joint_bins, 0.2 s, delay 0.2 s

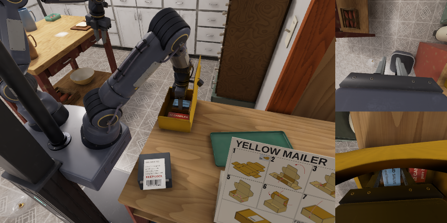R joints 41 31 19 107 -44 42 91, 403 -380 39, 0 0 -100, -99 -11 0, 58. L joints -47 35 -28 78 -15 81 28, 487 90 287, 4 21 -98, 5 -98 -21, 28. Torso joints 572. Base. Camera -308 -606 710, 66 29 -70, 35 -93 -5

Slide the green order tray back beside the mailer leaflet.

128 108 136 126 146 148 115 227 128 128 128 128 128 128 128 64 128 128 128 128
